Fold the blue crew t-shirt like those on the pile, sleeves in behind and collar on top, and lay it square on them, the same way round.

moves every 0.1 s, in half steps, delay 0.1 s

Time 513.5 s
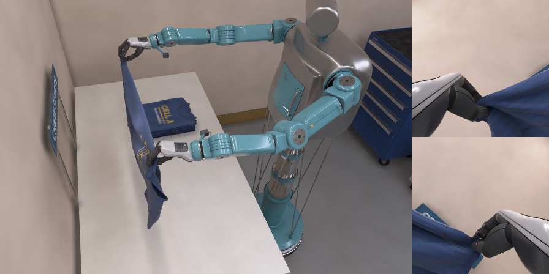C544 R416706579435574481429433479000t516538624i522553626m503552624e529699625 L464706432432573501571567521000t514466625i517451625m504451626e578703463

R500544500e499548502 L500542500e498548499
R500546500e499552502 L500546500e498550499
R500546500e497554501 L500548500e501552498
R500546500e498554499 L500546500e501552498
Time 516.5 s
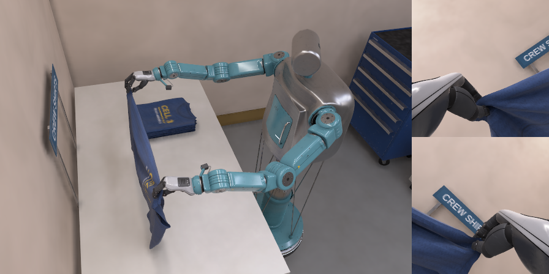C544 R419747580436575482428433479000t516538624i522553626m503552624e527750628 L467747433432573502572566521000t514466625i517451625m504451626e580754460

R527532508 L531530509
R527534508501498496500 L535534510499500496500
R527536508502498494500 L535534510
R528536510 L535534510499498496500
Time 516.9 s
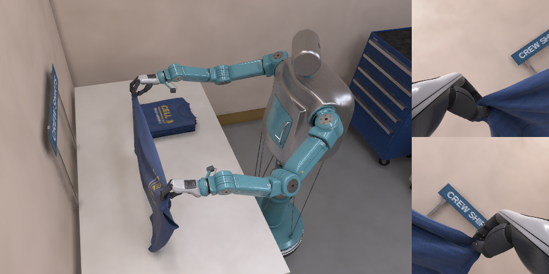C544 R424754581438576482427435478000t516538624i522553626m503552624e530757633 L473754434434575501574564521000t514466625i517451625m504451626e587762457

R528536510501500496500 L535536510
R528534510501500496500 L535534510499500496500
R529534508501500496500 L535534510501500496500
R529536508501500496500 L533534508501500496500
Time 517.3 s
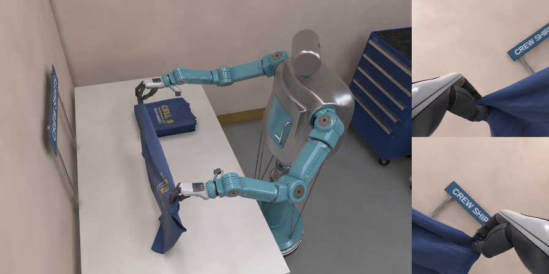C544 R430761583440578483425438477000t516538624i522553626m503552624e534763637 L480761437436577500575562522000t514466625i517451625m504451626e595769456

R528534510501500496500 L533536510499500496500
R528534510501500496500 L535534510499500496500
R529534508502500494500 L535534510500498494500
R529534508 L535534510
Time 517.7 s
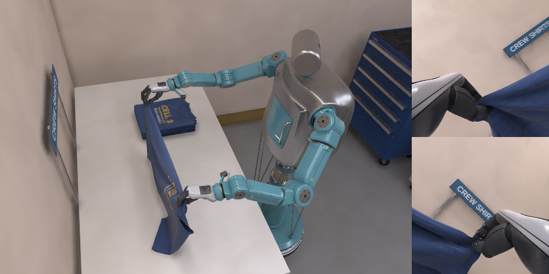C544 R436769585442580483423440477000t516538624i522553626m503552624e538769642 L488768439438579500577560522000t514466625i517451625m504451626e602774456

R529534508501500496500 L535534510501500496500
R528536510501500496500 L535534510501500496500
R528534510501500496500 L535534510499500496500
R530534511501500496500 L535536510499500496500
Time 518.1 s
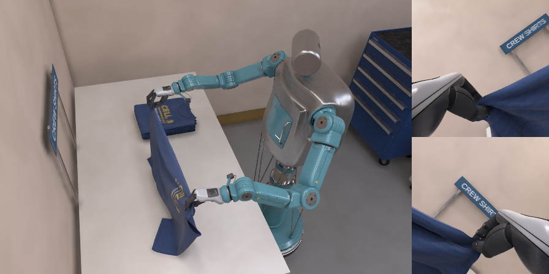C544 R442776587444582484422442476000t516538624i522553626m503552624e542773646 L495776441441581499578558523000t514466625i517451625m504451626e610779456

R531534509501500496500 L533534510499500496500
R529534508501500496500 L533534510499500496500
R527532508501500496500 L533534510499498496500
R524530509499500496500 L531530509501498496500
